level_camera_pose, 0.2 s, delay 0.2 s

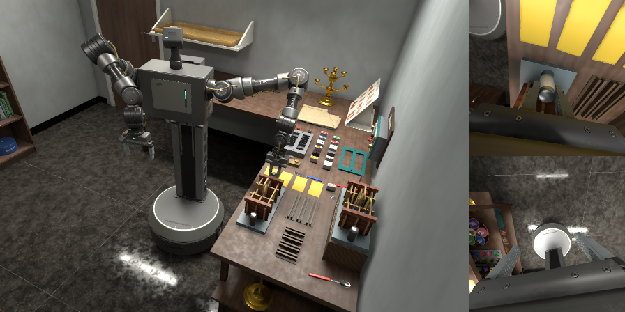R -390 830 1122, 0 100 0, -98 0 21, 110. L 262 975 1190, -8 98 -19, 92 0 -40, 29. Base. Camera 1063, 3 58 81, 100 -6 0
R402707531500600500402500521110 L565744547492598481592500460029 B500500500

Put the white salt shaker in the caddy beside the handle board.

R403707531 L565745547491598480592500460000
